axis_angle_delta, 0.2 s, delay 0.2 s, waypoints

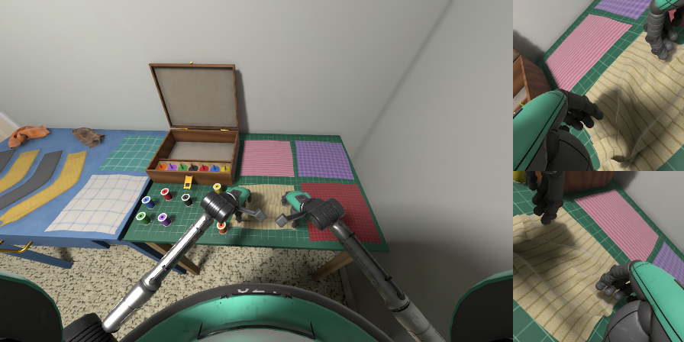R 371 -119 46, 0 3 -100, 97 24 0, 75, tips 15 2 124, 21 91 125, 4 92 125, -13 92 122, -27 90 109. L 385 46 51, 0 -2 -100, -96 28 0, 69, tips 14 -4 125, 23 -89 127, 4 -87 126, -13 -91 122, -29 -90 109. Base. Head 0 48. Camera 91 0 612, 65 0 -76, 0 -100 0

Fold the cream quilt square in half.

right position: 0.4 0.1 -0.2; rotation: -0.01 0.10 -1.00 0.6; gripper: 7.5; thumb: 0.0 0.0 0.0; index: 0.0 0.0 0.0; middle: 0.0 0.0 0.0; ring: 0.0 0.0 0.0; little: -0.1 0.3 -0.2
left position: 0.2 0.2 -0.2; rotation: -0.98 -0.17 0.04 0.4; gripper: 7.4; thumb: 0.0 0.2 0.0; index: -0.1 -0.2 -0.1; middle: 0.0 -0.6 -0.1; ring: 0.0 -0.1 0.0; little: 0.1 -0.3 -0.1
base: 0.0 0.0 0.0
head: -0.5 0.0
